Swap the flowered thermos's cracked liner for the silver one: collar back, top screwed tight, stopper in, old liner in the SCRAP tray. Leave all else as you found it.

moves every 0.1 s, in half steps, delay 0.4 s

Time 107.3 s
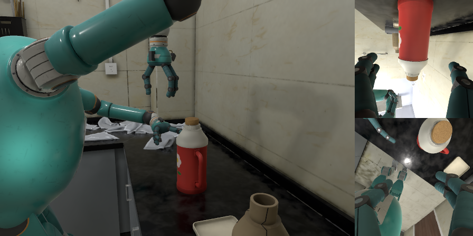C513 R484523465500600500583500444079t500451646i512547647m488548646e501466392 L494576504550517415586500551126t500575645i512426646m488426646e391551555

hold
hold
hold
hold
hold
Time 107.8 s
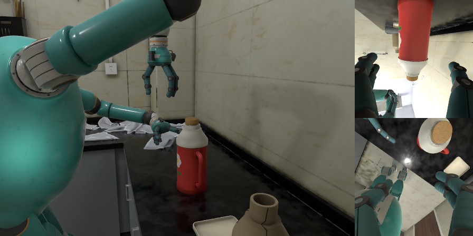C513 R484523465500600500583500444079t500451646i512547647m488548646e501466392 L494576504550517415586500551126t500575645i512426646m488426646e391551555

done
